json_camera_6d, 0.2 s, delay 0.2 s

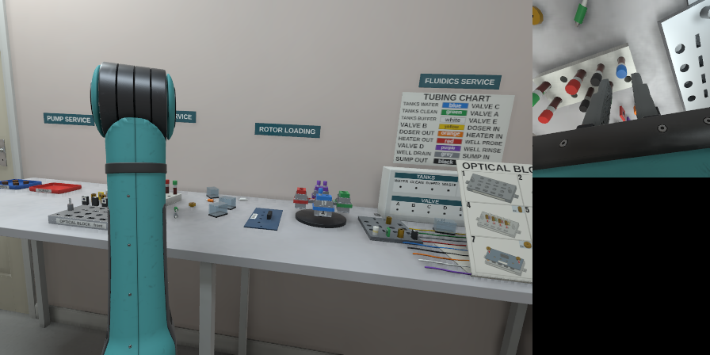R -436 3 971, -5 98 17, -38 13 -92, 26. Base. Camera 312, 5 -98 -17
{"arm": {"position": [-0.436, 0.003, 0.971], "rotation": [0.925, 0.111, -0.363, -0.376, 0.135, -0.917], "gripper": 0.026}, "base": [0.000, 0.000, 0.000]}

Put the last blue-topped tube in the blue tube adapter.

{"arm": {"position": [-0.437, 0.040, 0.976], "rotation": [0.925, 0.111, -0.363, -0.376, 0.135, -0.917], "gripper": 0.026}, "base": [0.000, 0.000, 0.000]}
